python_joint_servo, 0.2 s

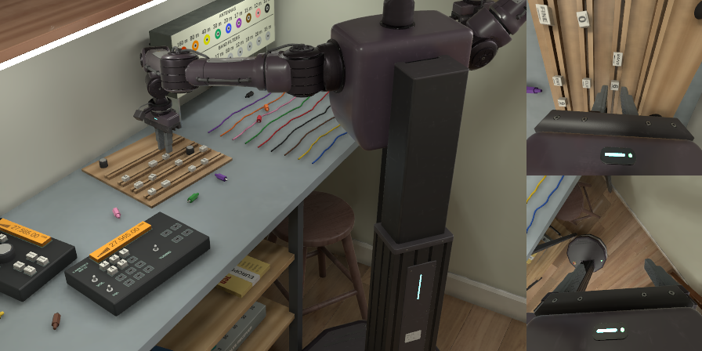R joints 17 136 -7 126 -72 43 123, 326 -394 329, 0 0 -100, 0 -100 0, 110. L joints 83 63 -98 63 -76 3 33, 504 504 59, 0 0 -100, 85 53 0, 23. Torso joints 803. Base. Camera -1244 736 1038, 81 -25 -53, -31 -95 -3
right.servo_j([0.298, 2.369, -0.117, 2.194, -1.257, 0.749, 2.144])
right.gripper.move(0.110)
left.servo_j([1.444, 1.093, -1.703, 1.108, -1.324, 0.054, 0.580])
left.gripper.move(0.023)
torso.move(0.803)
base.move(0.000, 0.000, 0.000)

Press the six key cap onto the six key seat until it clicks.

left.servo_j([1.437, 1.092, -1.704, 1.104, -1.317, 0.055, 0.578])
